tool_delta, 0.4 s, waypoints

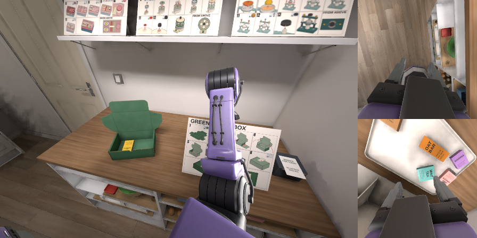R 277 507 607, 0 100 -1, 82 0 57, 82. L -429 453 40, -29 94 18, 52 0 85, 60. Base. Head -59 36. Camera 619, 0 59 81, 100 0 0

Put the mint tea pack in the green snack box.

R484531520499500497500 L500500500 B500500500
